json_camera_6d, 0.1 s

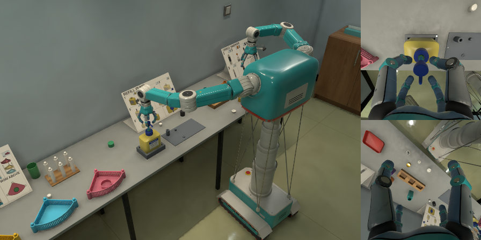R 480 -400 2209, 2 81 59, -80 37 -47, 126, tips 0 -73 123, 72 0 123, 0 72 123, -72 0 123. L -200 10 1943, 2 80 60, 5 -60 80, 49, tips 0 32 123, 32 0 123, 0 -31 123, -31 0 123. Base. Camera 1396, -3 -80 -60
{"right": {"position": [0.480, -0.400, 2.209], "rotation": [0.597, 0.463, -0.655, -0.802, 0.367, -0.471], "gripper": 0.126, "thumb": [0.000, -0.073, 0.123], "index": [0.072, 0.000, 0.123], "middle": [0.000, 0.072, 0.123], "ring": [-0.072, 0.000, 0.123]}, "left": {"position": [-0.200, 0.010, 1.943], "rotation": [-0.999, -0.013, 0.048, 0.046, -0.602, 0.797], "gripper": 0.049, "thumb": [0.000, 0.032, 0.123], "index": [0.032, 0.000, 0.123], "middle": [0.000, -0.031, 0.123], "ring": [-0.031, 0.000, 0.123]}, "base": [0.000, 0.000, 0.000]}

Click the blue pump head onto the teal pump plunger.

{"right": {"position": [0.480, -0.400, 2.209], "rotation": [0.597, 0.464, -0.655, -0.802, 0.367, -0.471], "gripper": 0.126, "thumb": [0.000, -0.073, 0.123], "index": [0.072, 0.000, 0.123], "middle": [0.000, 0.072, 0.123], "ring": [-0.072, 0.000, 0.123]}, "left": {"position": [-0.193, -0.013, 1.918], "rotation": [-0.999, -0.014, 0.047, 0.046, -0.602, 0.797], "gripper": 0.053, "thumb": [0.000, 0.033, 0.123], "index": [0.034, 0.000, 0.123], "middle": [0.000, -0.033, 0.123], "ring": [-0.033, 0.000, 0.123]}, "base": [0.000, 0.000, 0.000]}
